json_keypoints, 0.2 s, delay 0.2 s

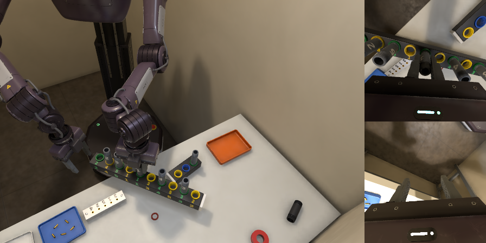R 550 -1 31, 9 23 -97, -94 34 0, 66. L 621 216 124, 0 0 -100, 18 98 0, 20. Camera 1006 301 820, -64 5 -77, -1 100 7
{"right": {"points": [539.8, -28.8, 147.1, 590.6, -15.9, 30.9, 509.8, 13.2, 30.6]}, "left": {"points": [621.0, 216.0, 244.5, 624.4, 235.8, 124.5, 617.1, 196.1, 124.5]}}

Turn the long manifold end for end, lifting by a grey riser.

{"right": {"points": [539.7, -29.0, 147.0, 590.4, -16.1, 30.8, 509.6, 13.0, 30.5]}, "left": {"points": [611.2, 188.6, 235.0, 612.6, 198.4, 115.0, 609.1, 178.6, 115.0]}}
